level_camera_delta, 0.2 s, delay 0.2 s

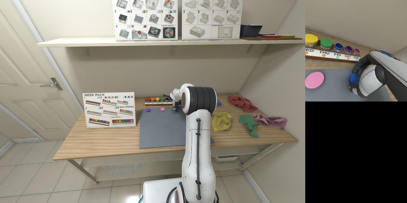R 236 706 755, 0 100 0, 53 0 85, 37, tips 21 36 177, 33 94 178, 9 94 178, -14 57 86, -30 57 78. Base. Camera 736, 0 63 78, 100 0 0

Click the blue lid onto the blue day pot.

R489460520500493499485t501507499i499497499m500496499r499501495l500502496
